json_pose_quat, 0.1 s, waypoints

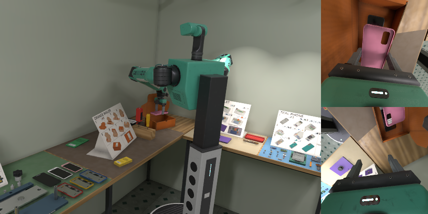R 484 -268 271, 1 1 -100, 100 -4 0, 80. L 584 -115 139, -1 0 -100, -99 -12 1, 74. Base. Camera -1245 1190 801, 78 -56 -26, -56 -82 7
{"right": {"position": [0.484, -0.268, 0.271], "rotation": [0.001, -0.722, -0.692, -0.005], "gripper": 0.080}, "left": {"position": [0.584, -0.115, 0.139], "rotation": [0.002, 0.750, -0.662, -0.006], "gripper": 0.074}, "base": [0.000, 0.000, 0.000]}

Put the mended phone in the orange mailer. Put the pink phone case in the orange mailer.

{"right": {"position": [0.458, -0.297, 0.305], "rotation": [0.005, -0.733, -0.681, -0.003]}, "left": {"position": [0.593, -0.145, 0.106], "rotation": [0.000, 0.751, -0.660, 0.001], "gripper": 0.067}, "base": [0.000, 0.000, -0.001]}
